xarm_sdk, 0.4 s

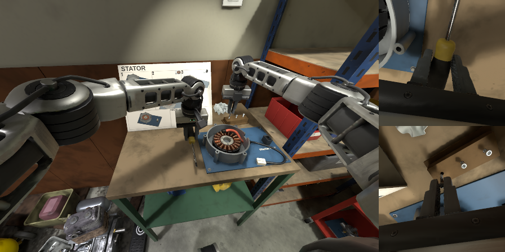R 576 -347 78, 0 0 -100, -30 -95 0, 8. L 475 -118 53, 1 0 -100, 12 99 0, 30. Base. Head -14 40. Camera 122 -21 419, 74 -19 -65, -25 -97 0
right.set_servo_cartesian([576.2, -347.0, 77.9, 179.8, -0.3, -17.4])
right.set_gripper_position(60)
left.set_servo_cartesian([475.5, -118.4, 52.6, -179.9, 0.5, 173.1])
left.set_gripper_position(233)
base.move(0.0, 0.0, 0.0)
head.move(-14.3, 40.2)

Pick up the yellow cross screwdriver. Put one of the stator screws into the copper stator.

right.set_servo_cartesian([523.9, -296.6, 115.1, 179.8, -0.4, -13.4])
right.set_gripper_position(0)
left.set_servo_cartesian([462.9, -96.2, 118.0, -169.3, 8.5, 157.5])
left.set_gripper_position(157)
base.move(-0.1, 0.0, 0.0)
